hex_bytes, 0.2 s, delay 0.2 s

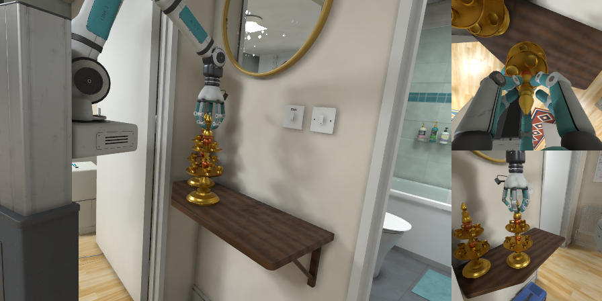R -59 74 1042, 0 100 0, 5 0 -100, 34, tips 0 -25 147, 22 -8 146, 15 20 146, -15 20 146, -23 -8 146. Base. Camera 384, 1 16 99, 100 -9 0

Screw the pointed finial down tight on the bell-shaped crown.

7F68037FA8127F32EBC93800800800800800800800800800800800800800800800800800800
